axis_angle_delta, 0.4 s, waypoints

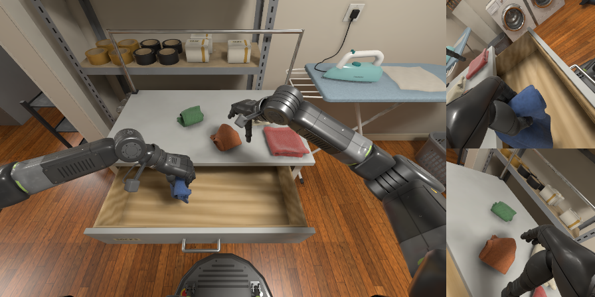R 536 -58 959, 15 9 -98, 85 49 18, 96, tips 16 -12 123, 21 104 125, 4 106 125, -13 107 121, -28 104 103. L 365 128 858, 0 0 -100, -7 100 0, 9, tips 19 -27 126, 20 -51 126, 3 -49 126, -13 -47 122, -27 -49 109. Base. Head 0 49. Camera 87 1 1387, 63 0 -77, 0 -100 0

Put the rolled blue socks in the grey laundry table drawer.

right position: 0.0 0.0 0.0; thumb: 0.0 0.0 0.0; index: 0.0 0.2 0.0; middle: 0.0 0.0 0.0; ring: 0.0 0.0 0.0; little: 0.0 0.1 0.0
left position: -0.3 -0.3 -3.1; rotation: 0.00 -0.11 -0.99 3.7; gripper: 0.0; thumb: -0.2 -2.4 -0.8; index: -0.1 1.3 -0.5; middle: 0.1 0.6 -0.4; ring: 0.0 0.0 -0.1; little: 0.0 0.0 0.1
base: 0.0 0.0 0.0
